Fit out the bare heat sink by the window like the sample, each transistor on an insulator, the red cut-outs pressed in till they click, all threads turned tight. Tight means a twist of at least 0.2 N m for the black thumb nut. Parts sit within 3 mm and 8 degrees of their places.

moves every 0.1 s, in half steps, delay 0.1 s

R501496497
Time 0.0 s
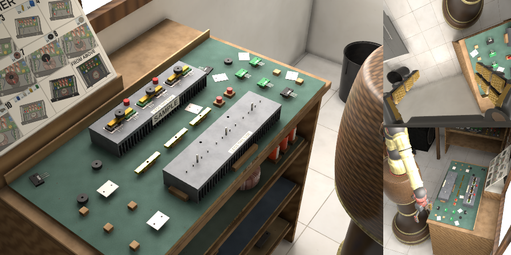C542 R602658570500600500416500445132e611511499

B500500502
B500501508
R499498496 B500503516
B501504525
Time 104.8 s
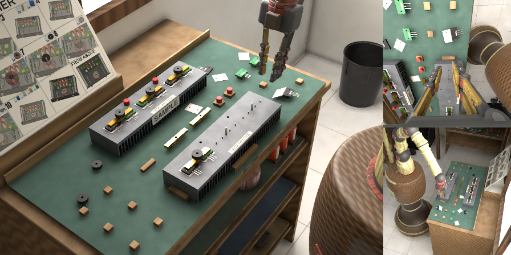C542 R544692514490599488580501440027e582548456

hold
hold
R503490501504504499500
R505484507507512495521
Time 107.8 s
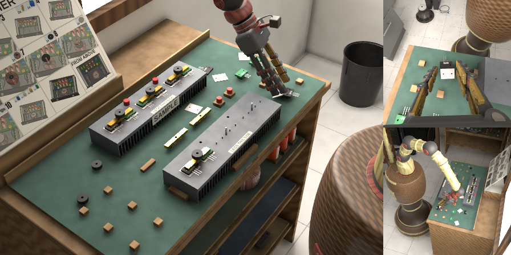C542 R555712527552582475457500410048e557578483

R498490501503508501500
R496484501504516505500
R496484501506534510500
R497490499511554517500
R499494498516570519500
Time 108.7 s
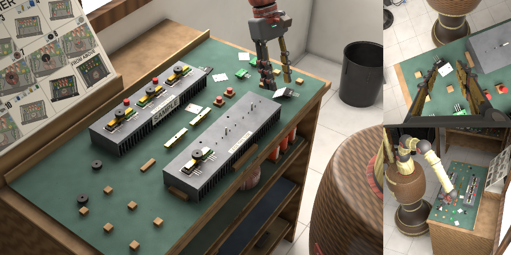C542 R553710528515594468409501459048e573569481

R500496500530580505500
R502498499529580502500
R501498502529580497500
R501498502529580493500
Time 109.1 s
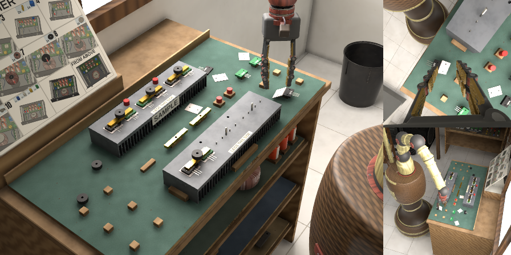C542 R553710528498599485401501515048e579562472

R503496501528580489500
R503498497525578486500
R502498499522576485500
R502498499519574482500
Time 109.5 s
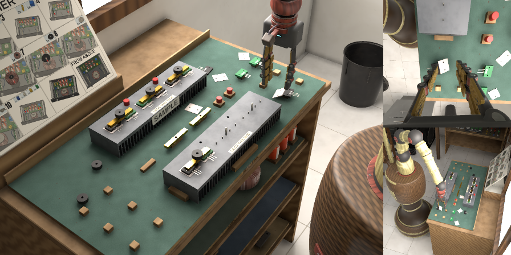C542 R553710528504600504424500565048e577558466

R504498500515574479500
R504498500514576475500
R506500498511578472500
R505500496507580469500
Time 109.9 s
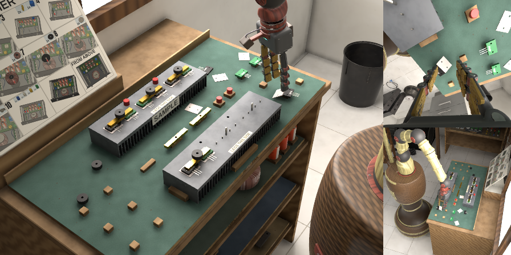C542 R553710528522597508467500594048e570562466

R506500498503582471500
R505500496500578472500
R507502495497568475500
R506504493495552481500
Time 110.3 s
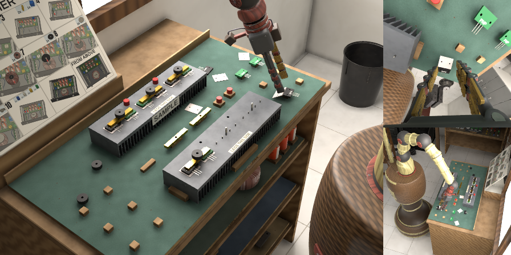C542 R554711528543590488527500596048e562572475

R506504493495538487500
R505502496497522493500
hold
hold
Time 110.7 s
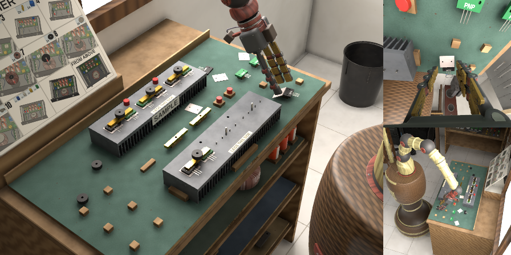C542 R554712527546586478544500590048e561577480

R501498497501500504500
R504504499506500509500
R507508497508498516500
R509508496
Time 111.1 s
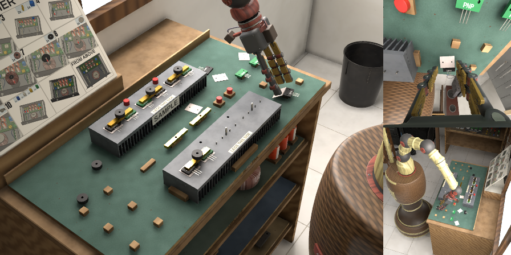C542 R555713527541589480544500590048e563575478

R509508496503500507500
R506510498
R506508498500500500487
hold
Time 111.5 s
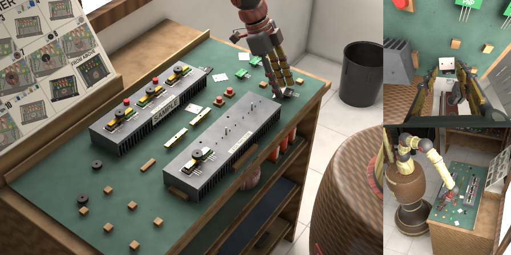C542 R556715527538591481544500590048e564574478

R505496496
hold
hold
R502498499
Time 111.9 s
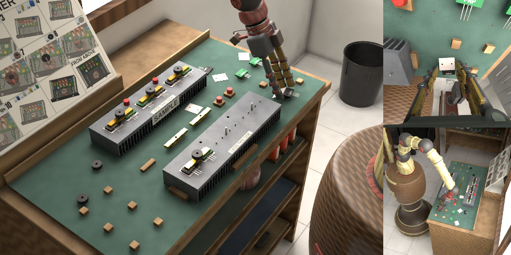C542 R556715526538590482544500590044e564574478

hold
hold
hold
hold
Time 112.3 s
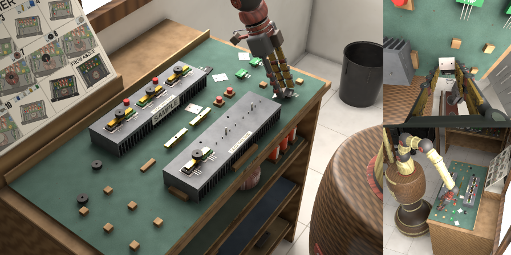C542 R556715526539590482544500590039e564574478

R498484501
R492466501501500502500
R482442492503504507500
R478428476508506514500
R471428460514510525500
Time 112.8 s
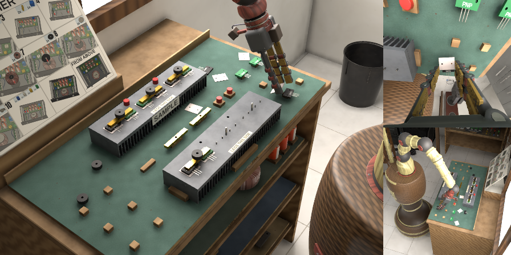C542 R553706525534593483546499589039e567567472

R470440445516512530500
R469458439518514534500
R472472440518514534500
R474484439518514534500
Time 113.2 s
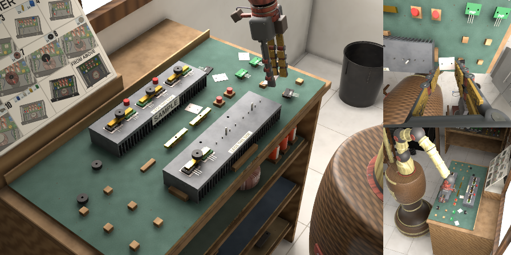C542 R547697515515599493552499585039e576554454

R474492439520514533500
R477500442518512529500
R480506450517510526500
R487512467512508519500
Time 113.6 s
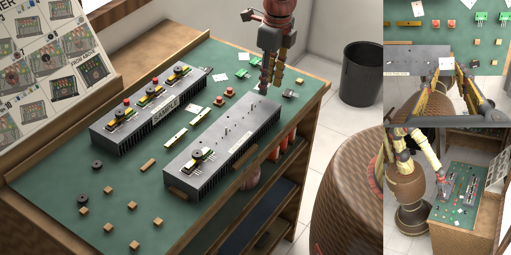C542 R542696503493600506559499580039e583548440

R492516480507504512500
R498512490502502506500
hold
hold
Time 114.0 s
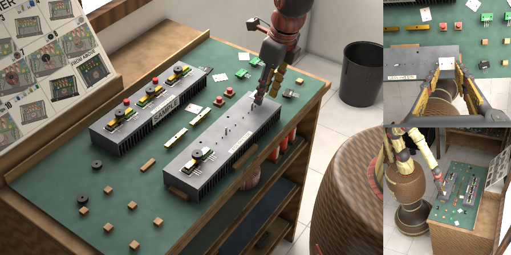C542 R540700500486599510562500578039e584549438

hold
R502496499
hold
R502500499502500499500
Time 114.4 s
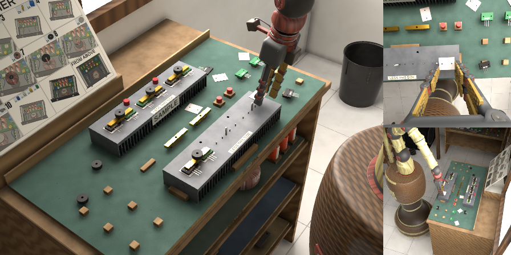C542 R540699500486599510562500578039e584549438

R504504499
R503506497e500508500
R504508499
R504508499
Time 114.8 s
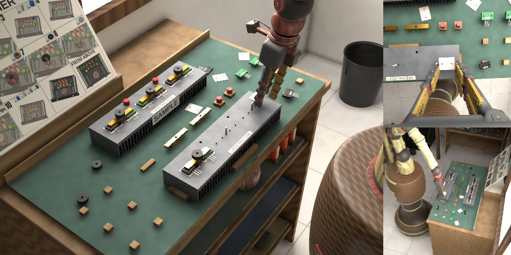C542 R540701499487599511562500578039e584550438

R502508499
R502510499
R503510497
R503510497
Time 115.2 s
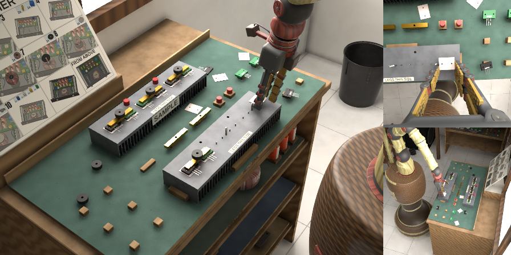C542 R540704499487598511562500578039e583551440

R501506497497500497500
R500504500493500492500
R499500503491500488500
R501500502490500487500
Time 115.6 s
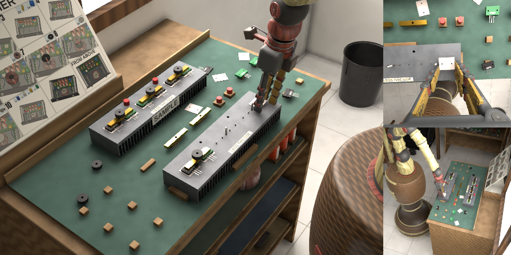C542 R540705500493600506562500578039e580552443

R500498500490500487500
R502500499491500488500
R502500499493500492500
hold
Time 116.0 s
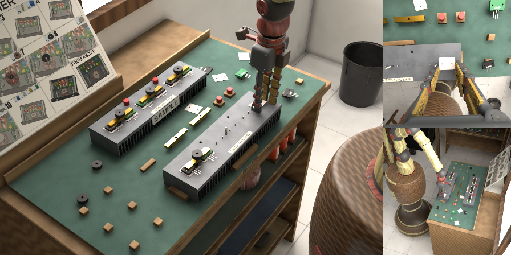C542 R539706500500600501562500579039e577553447

hold
hold
hold
R504496499500500500510
R504496499500500500506
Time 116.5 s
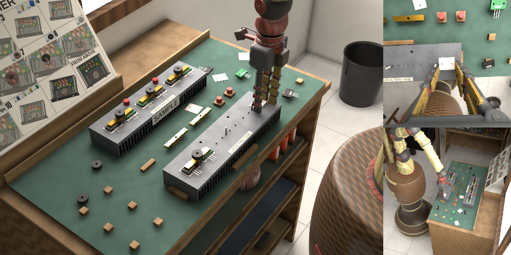C542 R539706500500600500562500578039e577554447

hold
hold
hold
hold
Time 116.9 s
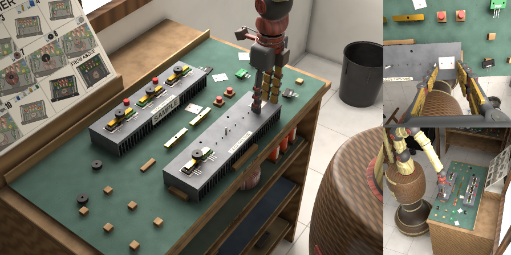C542 R540705500500600500562500578049e577553447

hold
hold
R501498497
hold
hold
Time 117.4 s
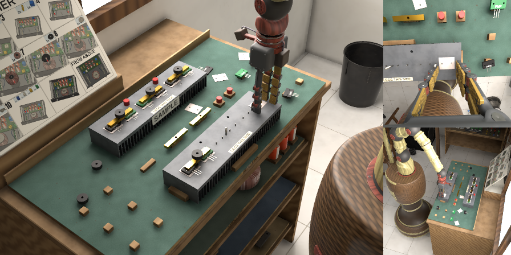C542 R539706500500600500562500578045e577554447

hold
R502482499
R502466499
R503442501
R501432508
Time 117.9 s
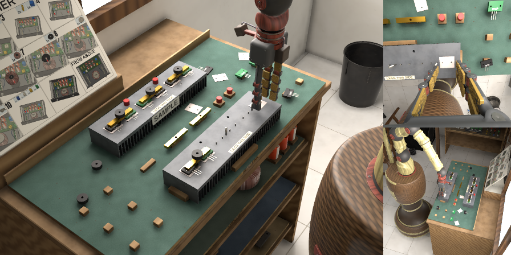C542 R540700500500600500562500578045e579551444

R496444545
R491472581
R487500604
R486512607
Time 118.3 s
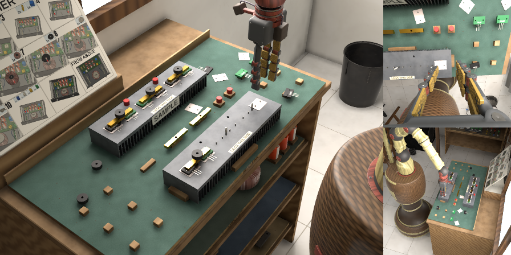C542 R538693513500600500562500578045e578551450

R488520601
R489524599
R490532594
R488540591
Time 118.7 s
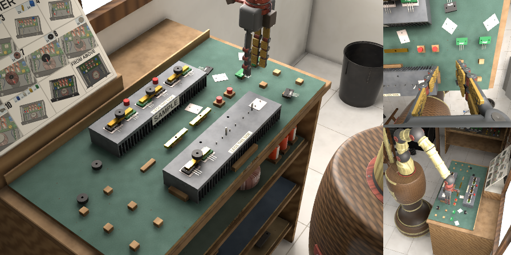C542 R535699534500600499562500578045e573560465

R493550574502500499500
R494552556
R498544533
R500532515
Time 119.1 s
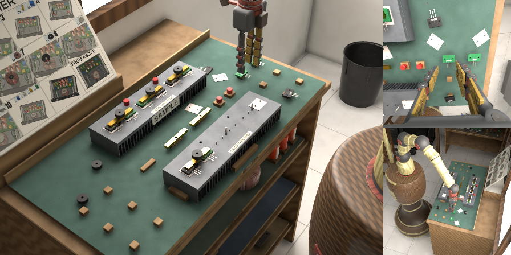C542 R533709547501600499562500578045e569570476

R503516501
hold
hold
hold
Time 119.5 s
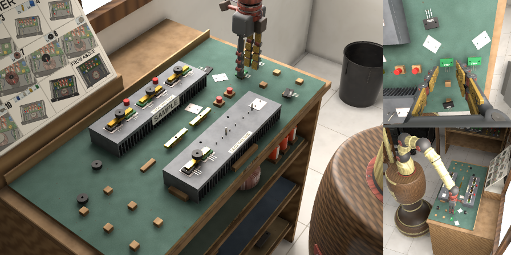C542 R533712547500600500562500578045e568571477

hold
R502502499
R502508499
R502510499
R502506499
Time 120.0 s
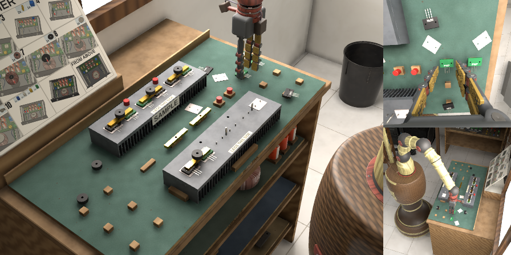C542 R533714547501600500562500578045e568573478

R502504499
R501504497
hold
hold
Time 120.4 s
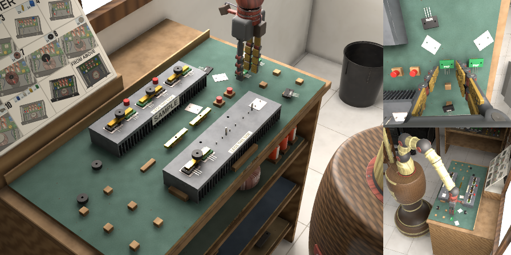C542 R533715547501600500562500578045e567573479

R504496499500500500460
R504496499500500500460
R502496499500500500460
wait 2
R504498499501500502460
hold
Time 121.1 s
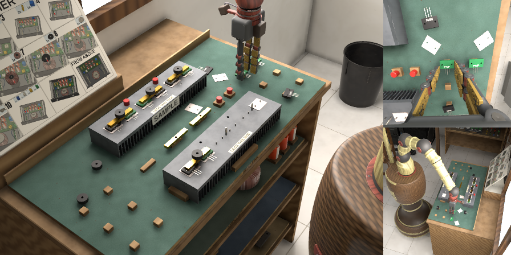C542 R533715547500600500562500578035e568573479

hold
hold
hold
hold
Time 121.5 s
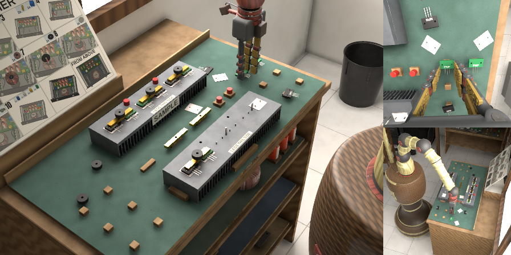C542 R533715547500600500562500578035e568573479

hold
R501484497
R502468495
R503446480
R507436457
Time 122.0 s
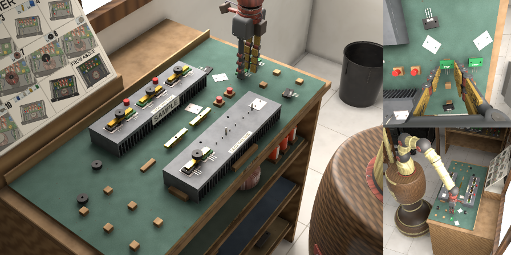C542 R533711547500600501562500578035e569570476

R512436431
R515446412497500499500
R516460399
R515470395
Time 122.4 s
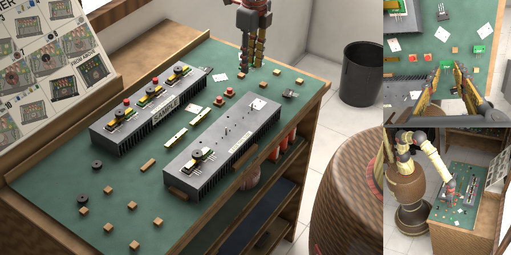C542 R535700532500600501562499578035e573558462

R517480395
R515486395
R515496402
R512502416
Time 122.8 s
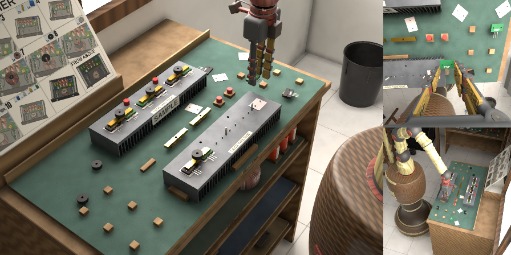C542 R537696511500600501562499578035e578551448

R511508442
R508512465
R505508485
R502502495
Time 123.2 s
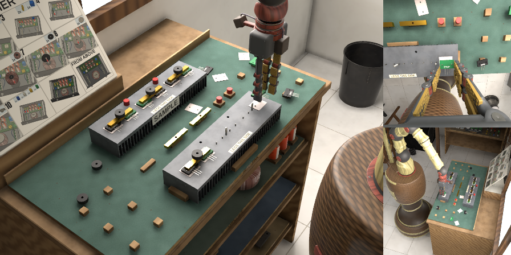C542 R539699500500600500562500579035e578550445

hold
hold
R502498499
R502500499502500499500
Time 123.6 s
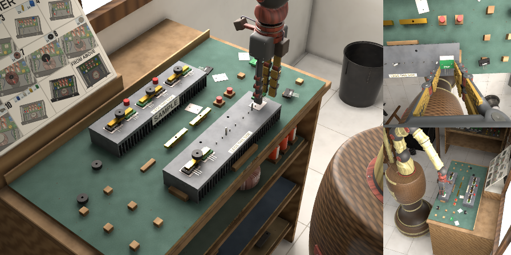C542 R539699500500600500562500578035e578550445

R500504500
R501508497
R501510497
R504510499
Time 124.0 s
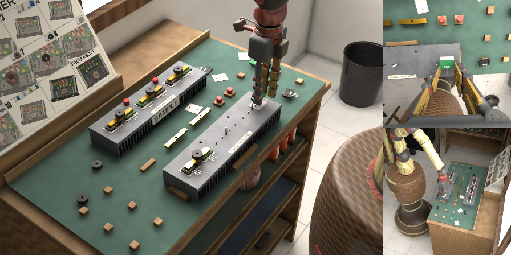C542 R539701500501600500562499578035e577551445

R502508499
R504508499
R502508499
R502506499
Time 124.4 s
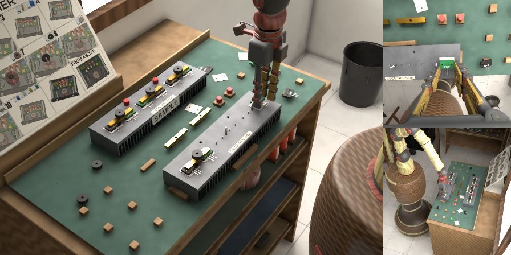C542 R539703500501600500562499578035e576552447

R502506499
R503506497
R503504497
hold
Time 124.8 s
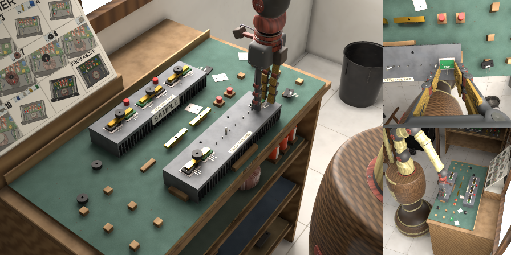C542 R539705500501600500562499578035e576553447

hold
R502498499500500500510
R502498499500500500506
hold
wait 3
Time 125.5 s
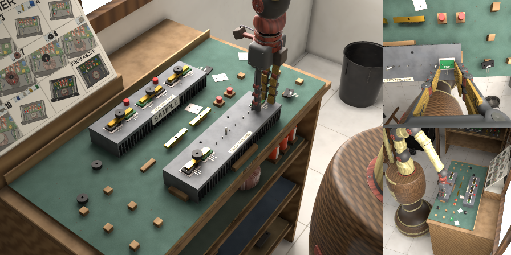C542 R539705500501600500562499578041e576553448

hold
hold
R502482499
R502466499
R501440504500496500500
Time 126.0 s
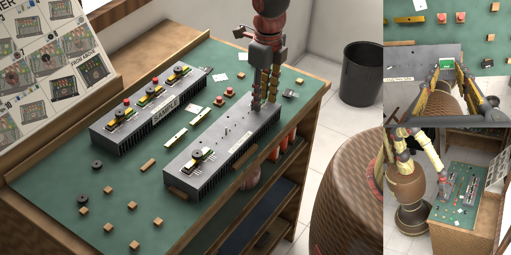C542 R539702500501600500562499578041e577552446

R503430512500488500466
R502442549499462498500
R504468587498436494500
R503492611497420493500
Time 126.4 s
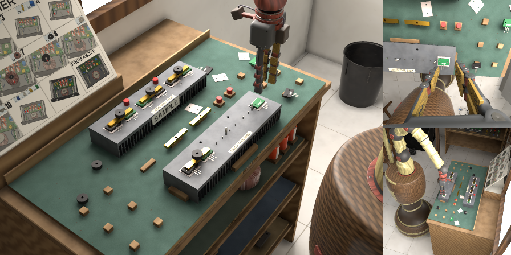C542 R539691509502600500541499591036e579549447

R502504615498416494500
R503508611500416494500
R506508607502416493500
R504510608504416494500
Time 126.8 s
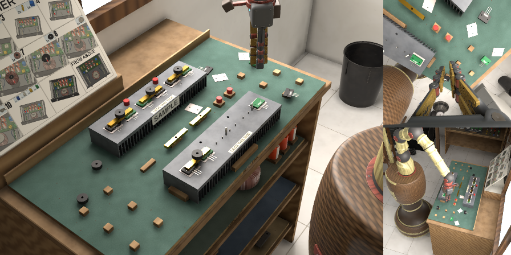C542 R539693532507600501484501599003e574556462

R505514610505416496500
R505518610505418496500
R505522610507418495500
R502526609507420497500
